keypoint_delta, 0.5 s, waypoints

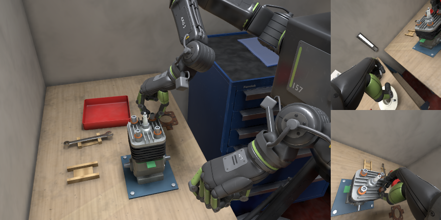R -39 502 698, -8 100 2, -97 -8 24, 17, tips 15 30 125, 23 62 125, 6 63 125, -10 40 64, -22 40 57. L 101 473 368, 0 100 0, 100 0 -1, 18, tips 17 -23 106, 17 -70 108, 6 -44 74, -10 -40 66, -21 -39 60. Base. Camera 706, 0 57 82, 100 0 0

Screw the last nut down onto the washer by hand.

R508502519479501501489491431t499500500i500500500m500499499r500500501l501500503 L500500503504500498496500498t500501500i500500500m500500500r500500500l500500500 B500500499
